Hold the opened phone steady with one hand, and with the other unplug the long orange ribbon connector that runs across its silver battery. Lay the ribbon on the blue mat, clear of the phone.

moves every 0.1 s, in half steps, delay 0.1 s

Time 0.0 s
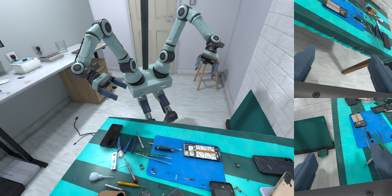C536 R461590387586543473470499405094e432529466 L577594432460551423410462521094e564526530

hold
R500496500 L500496500
R500488500e500488500 L500488500e500488500
R500474500e498474502 L500474500e500474502
R500460500e498460500 L500460500e502460500
R500450500e498452502 L500450498e502454502
R500440498e499448504 L500440498e499450506
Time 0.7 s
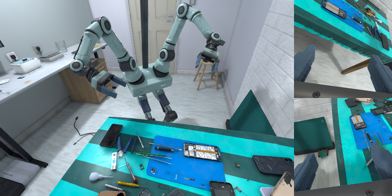C536 R461584387586543473470499405094e431523466 L577588432460550423410462521094e564520530

R500440498e499448504 L500440498e497450506
R500444498e500450502 L500442500e497450504
R500448500e500450500 L500448500e498450500
R500448500e500450500 L500450500e500450500
R502448498e500450500 L500448498e500450500
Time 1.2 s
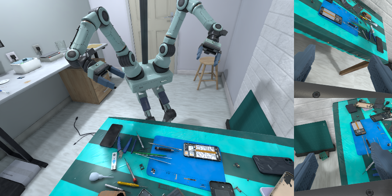C536 R461571387586543473470499405094e431511467 L577575432460550423410462521094e564508531

R502450498e500450498 L502450498e502450498
R500450498e501448496 L500450498e500448498
R500446498e502446498 L500446498e500446498
R500446498e503444496 L500446498e500446498
R500448500498500500500e503444496 L500448498498500500500e502444498
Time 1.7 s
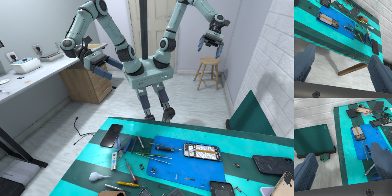C536 R462560386586543472470499405094e432500466 L577564431460550423410462521094e564497531

R500450500e503442494 L500450498e503444496
R500450498e503442494 L500450498e503442496
R500452498e501442492 L502452498e501442494
R500454500e502442490 L502454500e501442494
R500462502e504442489 L500462502e503444492
